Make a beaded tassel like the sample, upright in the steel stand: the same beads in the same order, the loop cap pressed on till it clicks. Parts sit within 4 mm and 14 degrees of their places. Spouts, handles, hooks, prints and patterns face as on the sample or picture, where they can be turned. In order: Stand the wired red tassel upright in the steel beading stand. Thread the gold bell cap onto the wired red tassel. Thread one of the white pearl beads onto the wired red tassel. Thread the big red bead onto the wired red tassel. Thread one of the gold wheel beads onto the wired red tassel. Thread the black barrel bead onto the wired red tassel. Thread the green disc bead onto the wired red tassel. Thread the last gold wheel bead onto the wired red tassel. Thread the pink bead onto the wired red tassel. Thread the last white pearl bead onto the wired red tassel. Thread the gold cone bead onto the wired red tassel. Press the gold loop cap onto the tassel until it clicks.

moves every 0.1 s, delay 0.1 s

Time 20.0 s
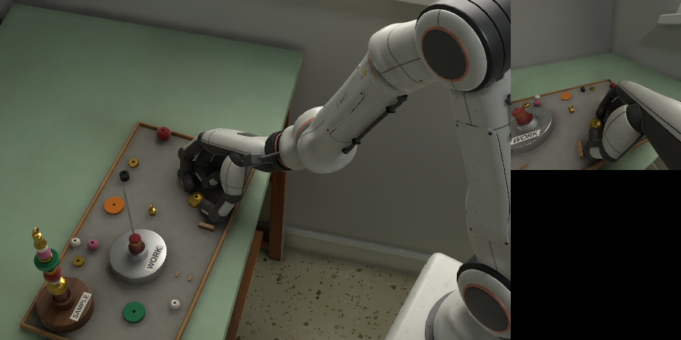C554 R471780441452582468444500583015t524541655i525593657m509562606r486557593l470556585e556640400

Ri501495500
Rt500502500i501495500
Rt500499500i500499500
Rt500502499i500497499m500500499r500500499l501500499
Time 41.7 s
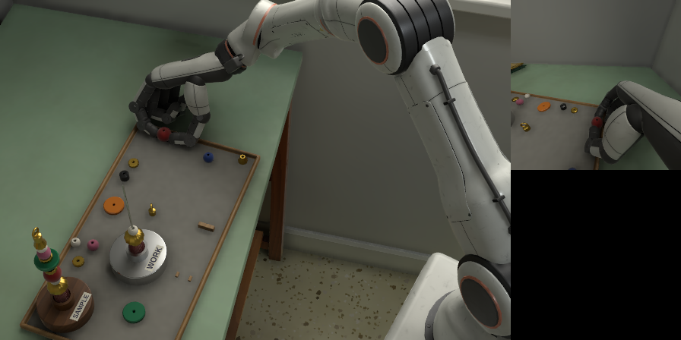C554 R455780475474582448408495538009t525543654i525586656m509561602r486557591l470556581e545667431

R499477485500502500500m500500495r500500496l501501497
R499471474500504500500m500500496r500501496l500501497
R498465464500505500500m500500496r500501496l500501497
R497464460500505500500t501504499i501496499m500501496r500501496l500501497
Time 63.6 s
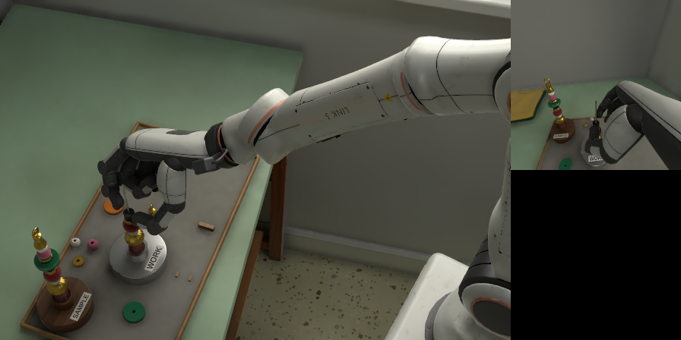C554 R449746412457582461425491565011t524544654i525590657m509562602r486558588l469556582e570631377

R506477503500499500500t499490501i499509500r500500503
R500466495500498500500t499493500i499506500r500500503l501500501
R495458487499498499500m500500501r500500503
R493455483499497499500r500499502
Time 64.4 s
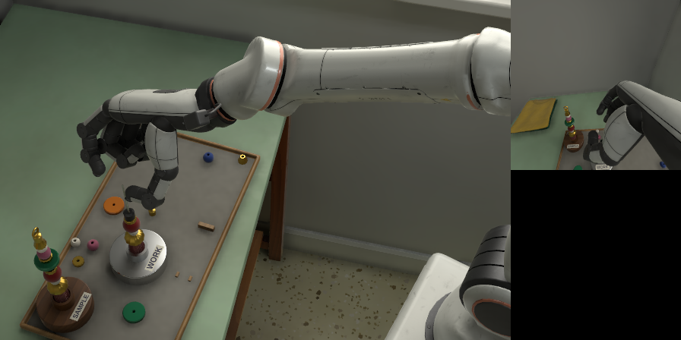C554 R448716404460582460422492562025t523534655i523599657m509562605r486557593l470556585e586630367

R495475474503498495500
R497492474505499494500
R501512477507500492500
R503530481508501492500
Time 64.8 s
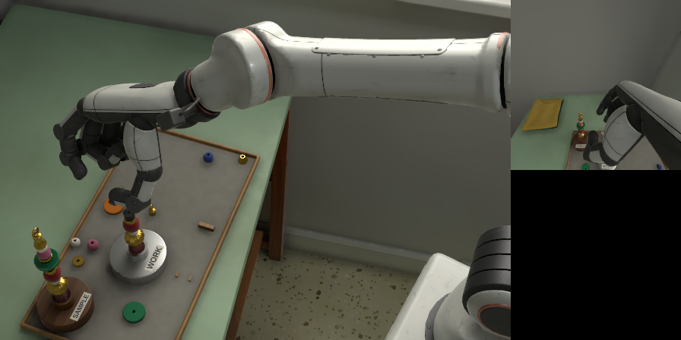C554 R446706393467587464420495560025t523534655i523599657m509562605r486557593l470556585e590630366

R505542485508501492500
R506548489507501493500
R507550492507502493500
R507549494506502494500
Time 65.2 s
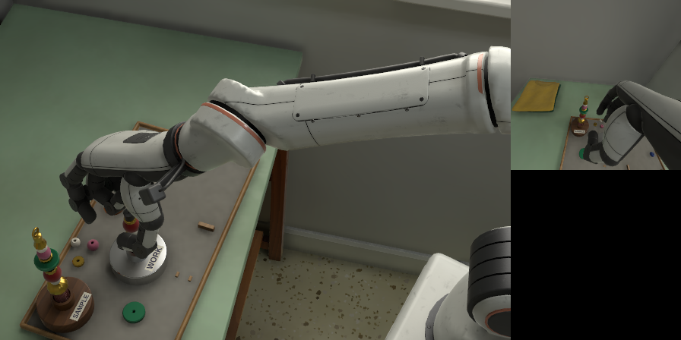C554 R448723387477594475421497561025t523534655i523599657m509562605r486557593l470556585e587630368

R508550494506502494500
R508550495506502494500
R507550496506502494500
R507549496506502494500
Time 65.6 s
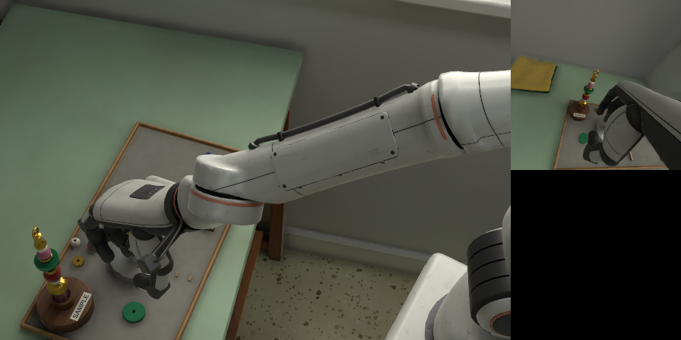C554 R451745385486598484422499563025t523534655i523599657m509562605r486557593l470556585e577630370

R506547497506502495500
R504545499505502496500
R501536502504502497500
R498524504
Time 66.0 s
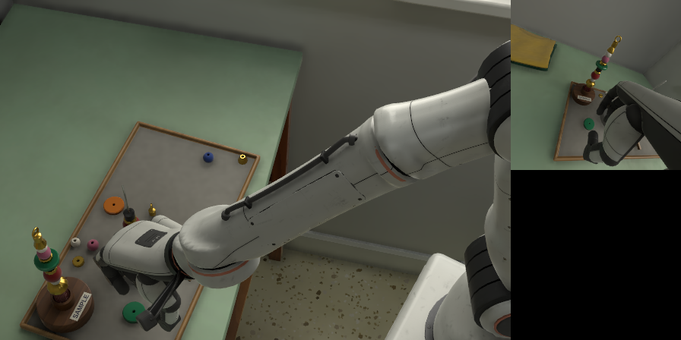C554 R454767384494600493424500565025t523534655i523599657m509562606r486557593l470556585e562632370

R497512504
R498504503500500500500
hold
R501499501
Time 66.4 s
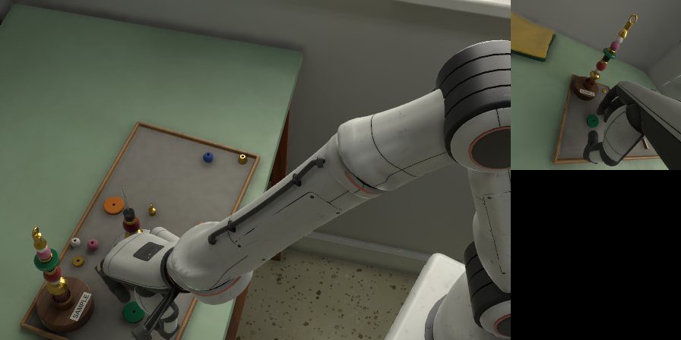C554 R452774385496600494425500566025t523534655i523599657m509562606r486557593l470556585e554634370

hold
hold
R499501502
R497504505
R495508507
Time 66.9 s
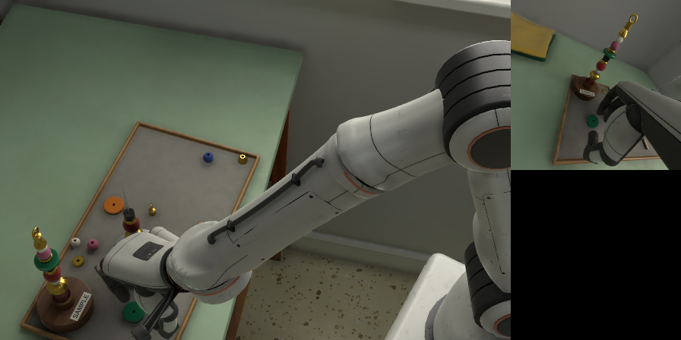C554 R452774385496600494425500566025t523534655i523599657m509562606r486557593l470556585e554635370

R495510507
R497510504
R499507502t501504500i501497500
R501504501t501507500i501495500
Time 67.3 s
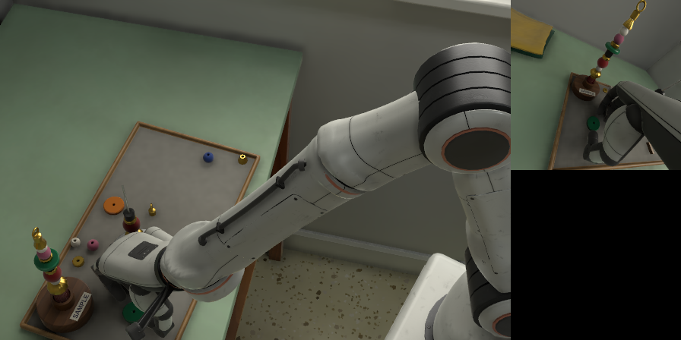C554 R450779388496600494424501566025t523534655i523599657m509562606r486557593l470556585e548636371

R501501500i501495500
Ri500495500
Ri500495500
Rt500501500i500495500
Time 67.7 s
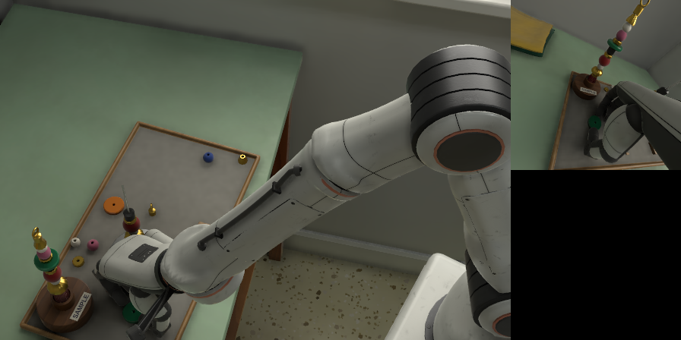C554 R450780388496600494425500566016t524540655i525593657m509562605r486557593l470556585e547637371

Rt500502500i500494500
Rt500499499i500498499
Rt500502499i501497498m500500498r499500498l500500498
R501498500m500500495r500500496l500500496
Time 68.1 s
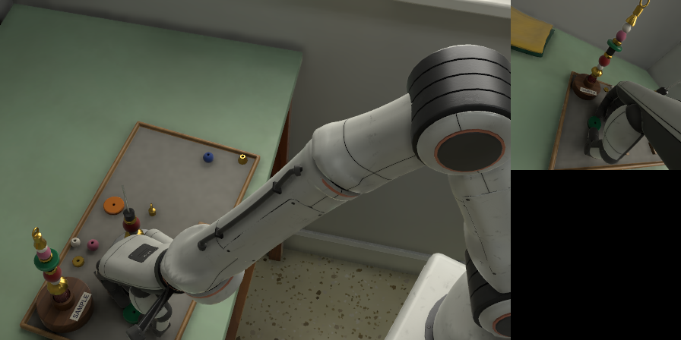C554 R450780388496600494425500566014t524540655i525590657m509562605r486557593l470556585e547637371

R501492500t501505499i501496499r500500496
R503485499m500500495r500501496l501501497
R507473498501500499500t500505498i500496499m500500496r500501497l501501497
R512462497502500498500t500506498i500494498m500500496r500501496l501501497
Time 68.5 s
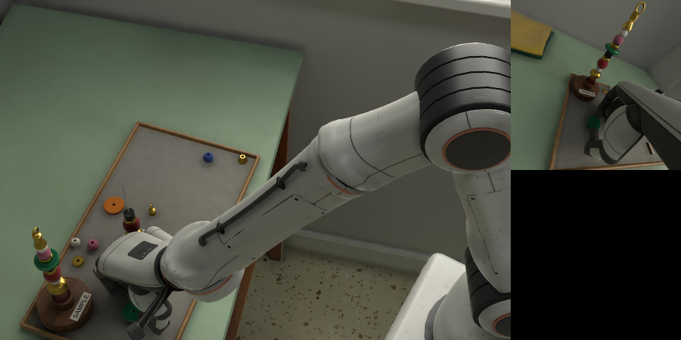C554 R450777388495600494425500566013t524541655i525589657m509562600r486557589l470556581e550636371

R516453498503500497500t501507498m500500496r500501496l500501497
R517450500503499496500t501508497i501493497m500500496l500501497
R514449505503496494500t501509497i501492497m500501496r499501497l500501497
R511450510504494493500
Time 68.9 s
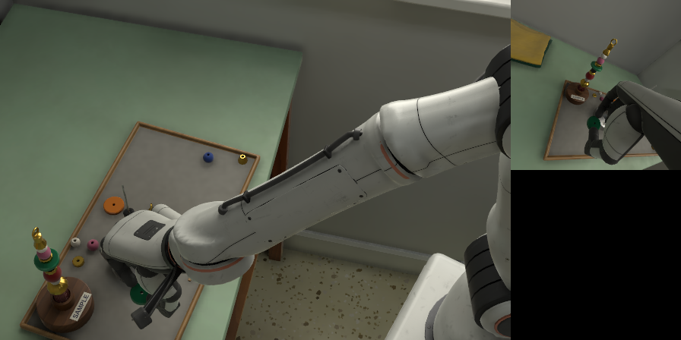C554 R456758387498600499425499566013t524541655i525589657m509562594r486558584l470558577e568631369

R508451517504492493500m500501497r499501497l500501497
R504452524505490493500
R500455530505488492500m500501498r500502498l500501498
R497460533505487493500
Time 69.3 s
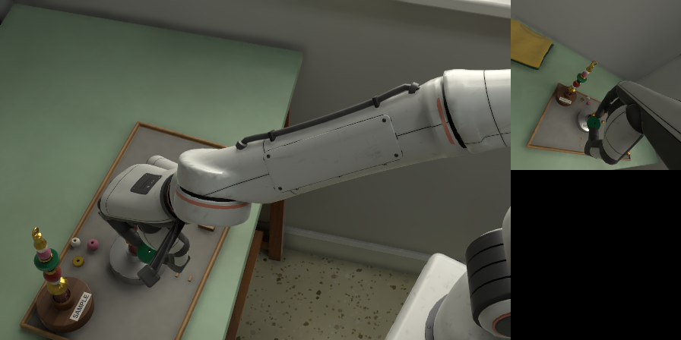C554 R460736394507600506418502556014t524541655i525589657m509563591r486559581l469559573e580630369

R493466533502486496500
R490472530499485499500
R487483523495486503500
R487492514491488507500
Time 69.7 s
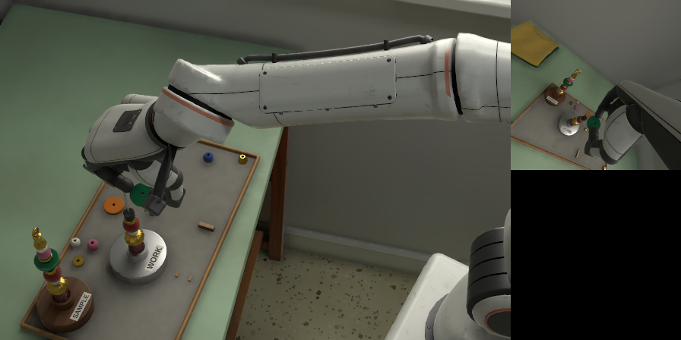C554 R457722408512599511408507538014t524541655i525589657m509564590r486561580l469559572e580630370

R487499509489490508500
R488503506489491508500
R492509504492494506500
R497512502496498504500
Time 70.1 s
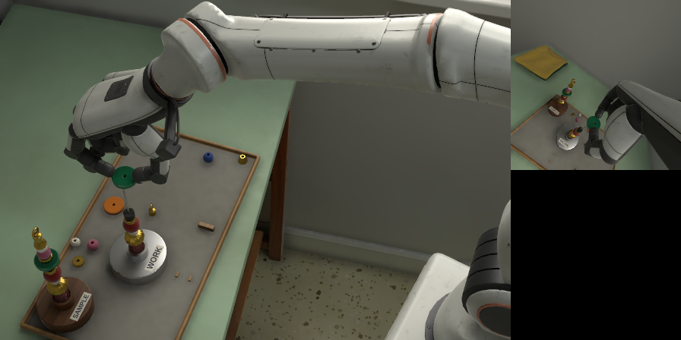C554 R450720412502600497402502522014t524541655i525589657m509564590r486561580l469559572e575630372

R500509500
hold
hold
hold
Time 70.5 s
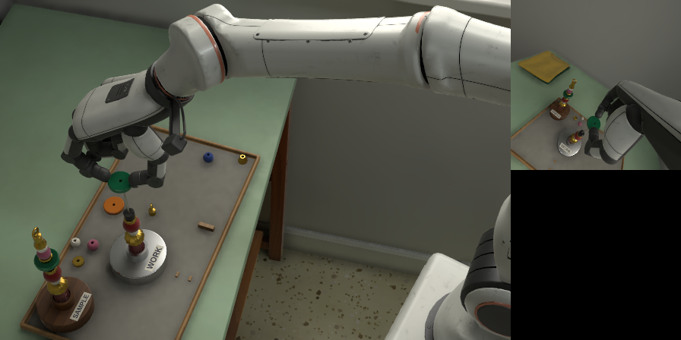C554 R449724412499600494402500520014t524541655i525589657m509564590r486561580l469559572e573630373

hold
hold
R501500499
R501500499499500500500
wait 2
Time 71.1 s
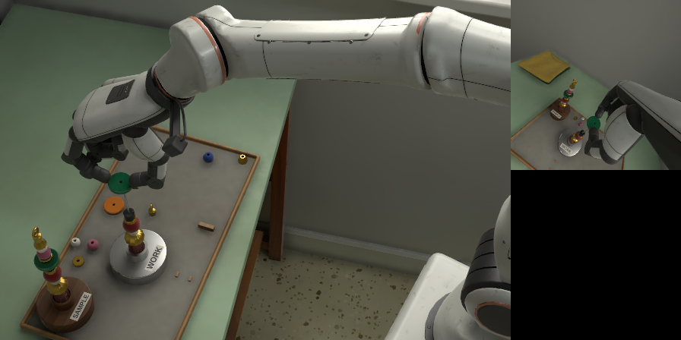C554 R449724412498600493402500520014t524541655i525589657m509564590r486561580l469559572e573630373

hold
R502499501
R502500503
R502502502
R501505501
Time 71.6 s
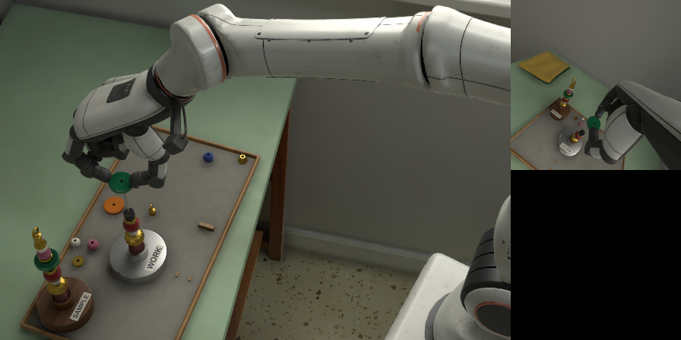C554 R449724412498600493402500520014t524541655i525589657m509564590r486561580l469559572e573630373

R501507500
R501510500
R501517500
R502524500
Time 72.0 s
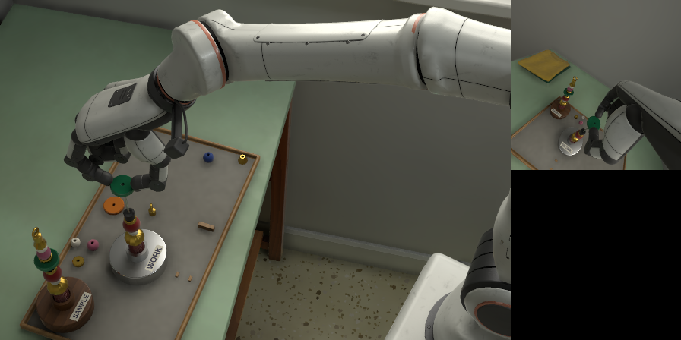C554 R449727413499600493402500520014t524541655i525589657m509564590r486561580l469559572e572631374

R501527500
R501525500
R501520500
R501511500t501507497i501494497r500501499
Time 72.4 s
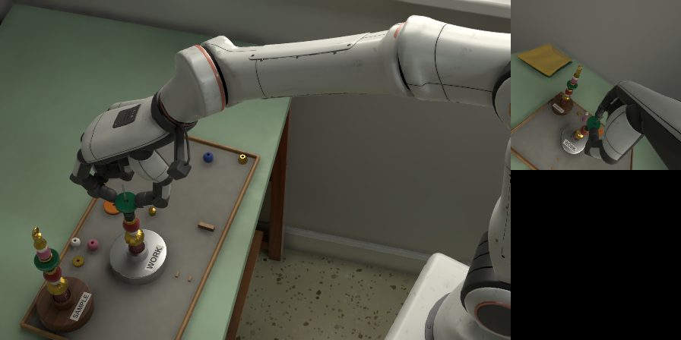C554 R449739413499600493402500520014t524541655i525589657m509564590r486561580l469559572e568631376

R501504500t500502499i500498499r500500499
R501501500t500499500i500501500r500499500
Rt500498500i500502500r500500501
Rt500498500i500503500
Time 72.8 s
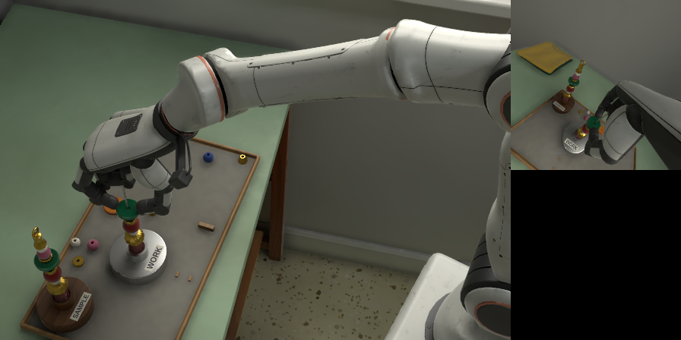C554 R449742413499600493402500520015t524541655i525589657m509564590r486560580l469559572e567631376

Rt499496500i499506500m500499503r500499502l500499502
Rt499494500i499508500m500499508r500496505l501498505
Rt500496500m500499508r500496506l502496506
Rm500500509r500499508l501498507
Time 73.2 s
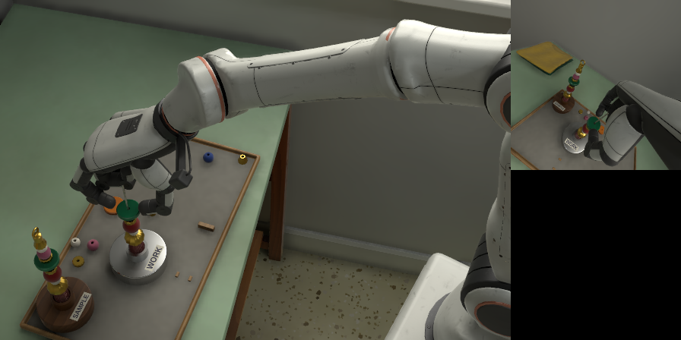C554 R449742413499600493402500520022t523536655i524595657m509563593r486559583l469558575e567631376

R501499501i500501499m500499507r500500506
Rm500499506r500501505l500500505
Rr500500503
Rm500500502r500500503
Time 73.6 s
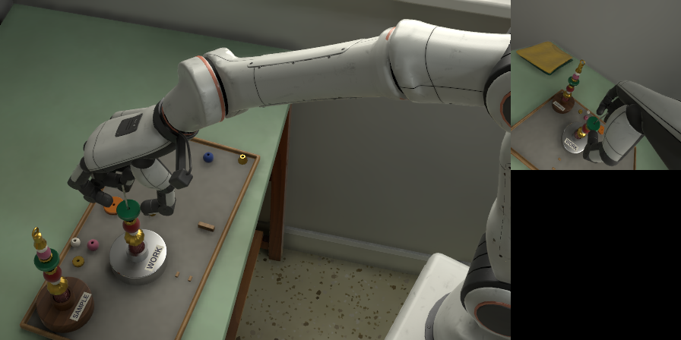C554 R449742413499600493402500520025t524534655i524598656m509562604r486557591l469556582e567631376

hold
hold
R502498506
R503498511500499500500t500504499i500498500
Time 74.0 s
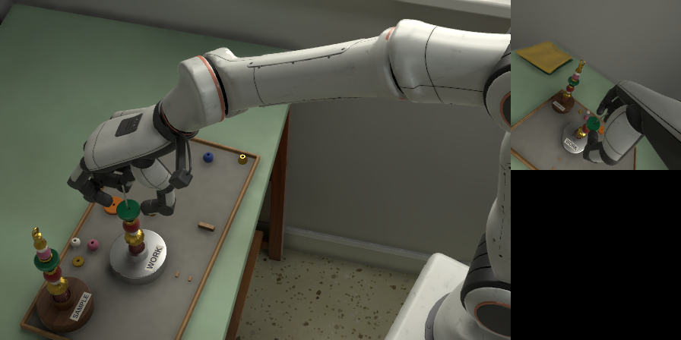C554 R450742413499600493402500520025t524534655i524599656m509562605r486557594l470556584e567631376

R501501515498496500500t500506499i500495500
R497506516495493501500
R492512512492490501500i500495500
R489517507490488501500i500496500
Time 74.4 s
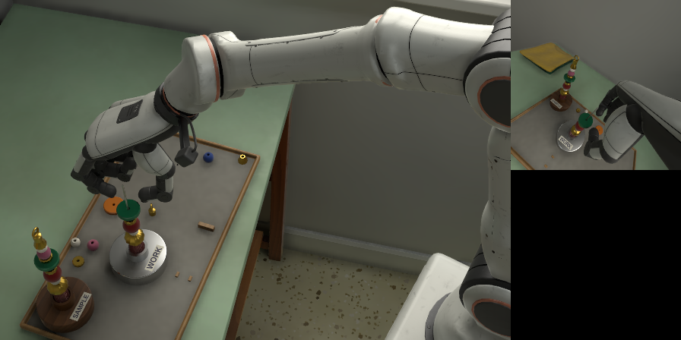C554 R449744419499599488401500512017t524540654i524594656m509562605r486557594l470556584e563633380

R488519505490487501500t500501500
R488519505490487501500t500499500i500500501
R488518505490488500500t500501500i500498499m500500499r500500499
R488519504490487499500i500499500m499500500r499500500
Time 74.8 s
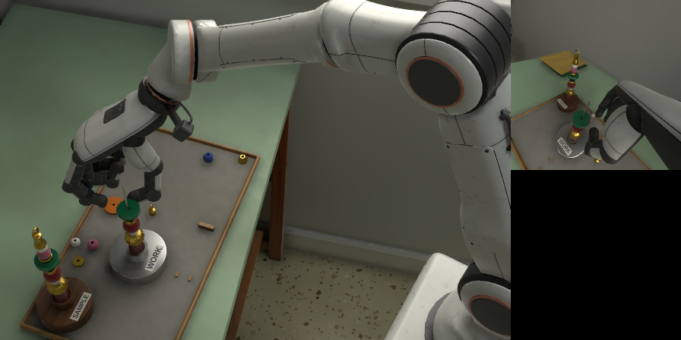C554 R443752420503596474400501492015t524540654i524592657m509562605r486557594l470556584e549639392

R489520503490487500500i501497499r500500499
R491520502490487501500t501504499i501496499m500500497r500501497l501500498
R492521501491486502500t501501500i500501500m500500501r500500501l501500501
R493522500492486503500t500500501r500500501l500500501
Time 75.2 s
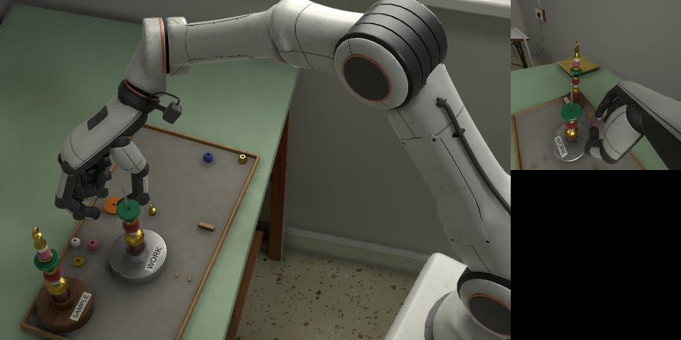C554 R439761421510592461404498471011t524543654i525589656m509562603r486557592l470556583e536652404

R492523497493488503500t500499501i499502501
R492524495494490503500
R492519495496493502500
R494511496
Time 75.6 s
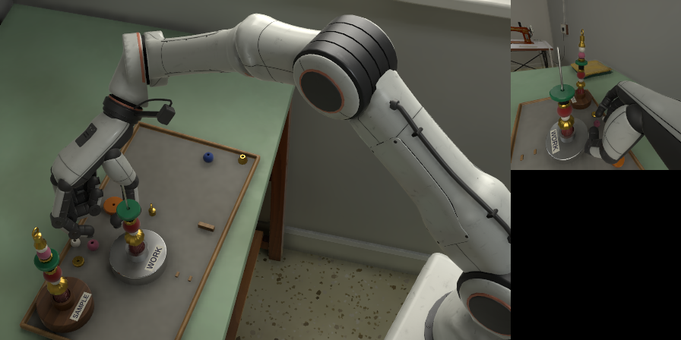C554 R435771419515588455411491454013t524542655i525591657m509561606r486557594l470556585e525666413

R496504497
hold
R501499500
hold
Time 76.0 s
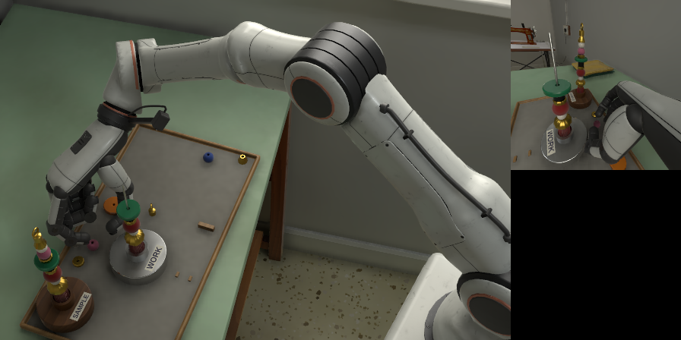C554 R433773418515588455412491454013t524542655i525591657m509561606r486557594l470556585e522670414

hold
R498502499
R495505498
R494509496
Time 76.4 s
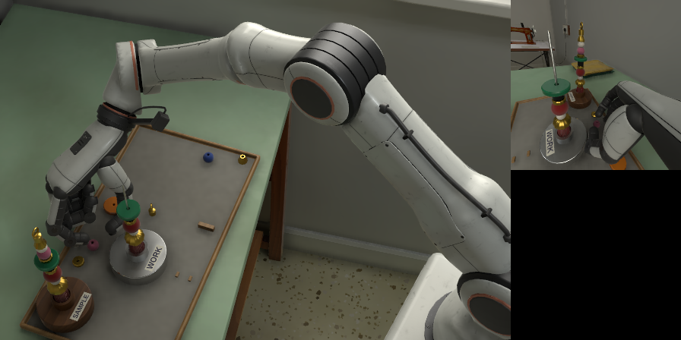C554 R433774418515588455412491454013t524542655i525591657m509561606r486557594l470556585e522670414

R493511496
R496511497
R499508499t500504500i500497500
R501505500500500501500t500506500i501495500
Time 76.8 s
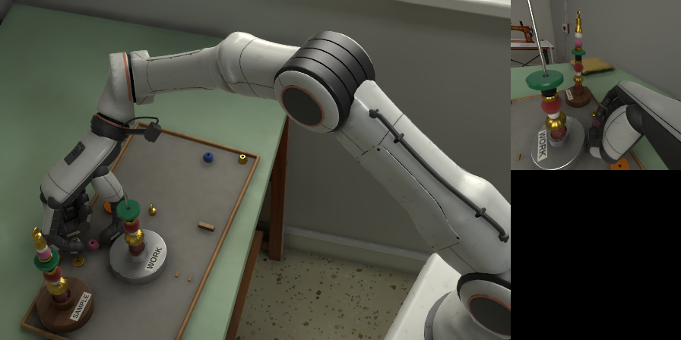C554 R430779417515588455412491454012t524542655i525591657m509561606r486557594l470556585e520674414

Ri501494500
Ri501494500
Ri500494500
Rt500498500i500499499
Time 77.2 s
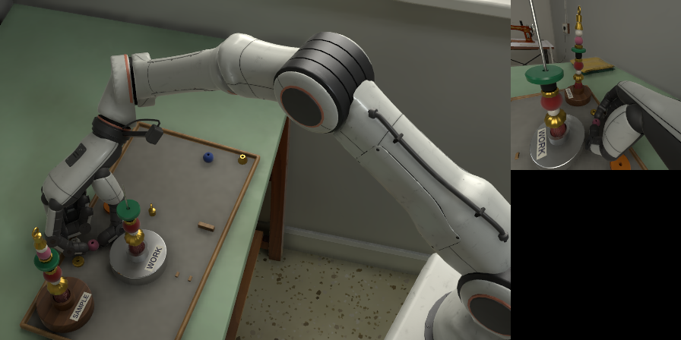C554 R430780417515588454412491454004t525547655i526585657m509561606r486557594l470556585e519675415

Rt500500499i500498498m500500499r500500499l501500499
R501499500t500503498i501495497m500500496r500500496l501501496
Rt500506497i501493497m500499495
R501498500t500504499i500497499m500500495r500500496l501501496
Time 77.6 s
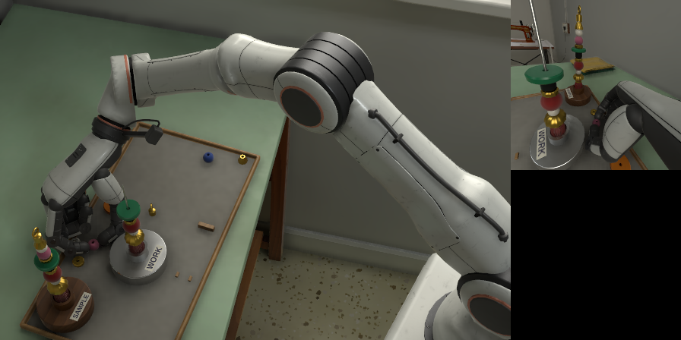C554 R430780417515588455412491453004t525547654i526583656m509561603r486557591l470556582e519675415

R501493500i500498500m500500495r500500496l501501497
R502488502m500500495r500500496l500501497
R506489510t500503499m500500496r500501496l500500497
R510493518500499500500i501496499m500501496r500501497l500501497
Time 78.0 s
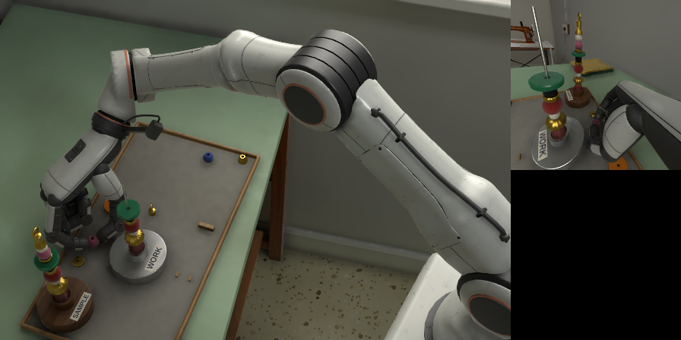C554 R431777418514588455412490453003t525548654i526583657m509561596r486557586l470557578e520673414

R511498521
R510501520500499500500t500504499m500501498r499502498
R507506513
R503507505
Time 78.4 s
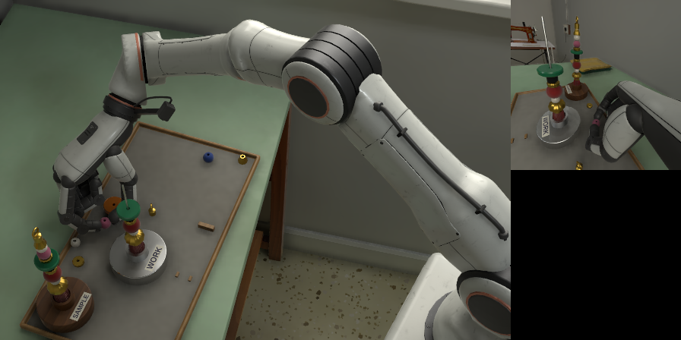C554 R435777426515588455413490453003t525548654i526583657m509562593r486559583l470558575e522675418

R502505501
hold
hold
hold
R500501499
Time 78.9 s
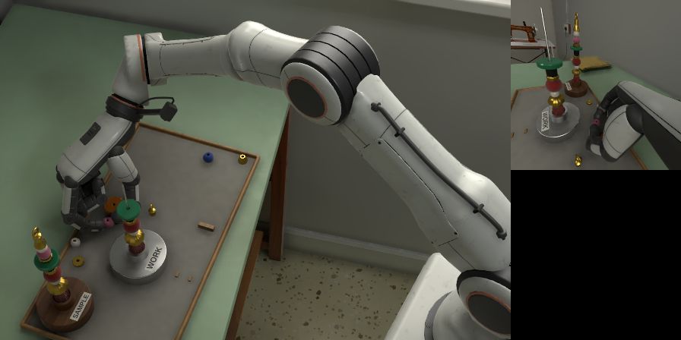C554 R435779427515588455413490452003t525548655i526583657m509563593r486559583l470558575e522676419

R500502499
R501503500
Rt500503499i500497499
R501501500t500501500i500499500
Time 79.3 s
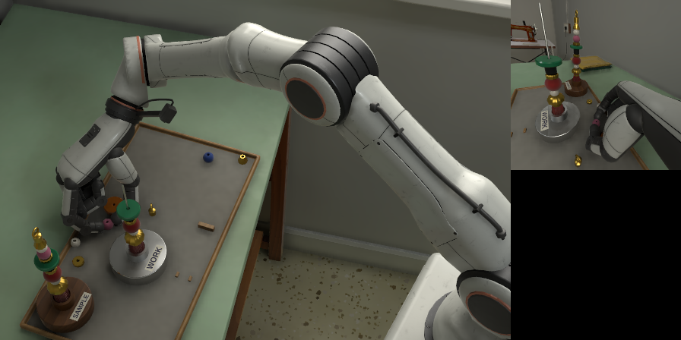C554 R435780427515588455413491452003t525548655i526583657m509563593r486559583l470558575e521677419

Rt500499500i500501500
Rt500498500i500501500
R501498499t500498500i500502500
R501491499t500497500i500503500
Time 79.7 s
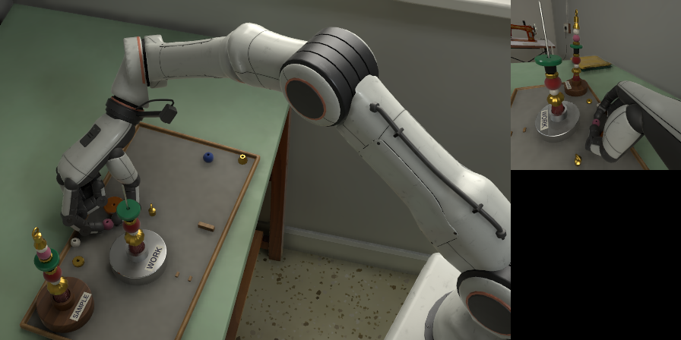C554 R435780427515588455413490452005t525547654i526584657m509563593r486559583l470558575e521677419

R500483497499499500500t499494500i499507499m500500502r500499502l500499501
R497481487497498499500t500495500m500499507r500500504l500500503
R493485477494497497500t500498500m500500508r500500505l499500504
R489491470493496496500m500500508r500500505l500500504
